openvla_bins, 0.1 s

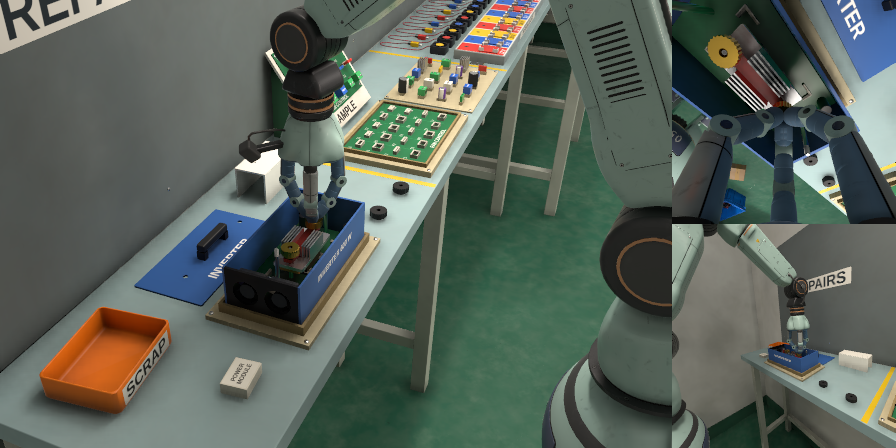R -33 -20 1000, 0 84 54, 2 -54 84, 1, tips 0 -9 146, 7 4 146, -7 4 146. Base. Camera 613, 0 -84 -54

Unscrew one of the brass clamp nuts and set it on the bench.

128 128 128 127 92 105 15 128 128 128 128 128 128 128 128 128 128 128 128
